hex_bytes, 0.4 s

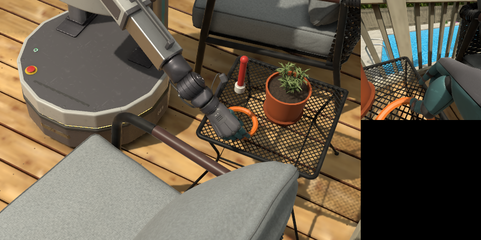R 239 1461 1126, 60 77 23, 37 -1 -93, 18, tips 15 22 122, 15 73 123, 7 36 87, -9 31 78, -18 32 70. Camera 1940, 2 78 62, 100 -3 0

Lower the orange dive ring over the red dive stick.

7B67C7922800800800CF5800800800800800800800800800800800800800800800
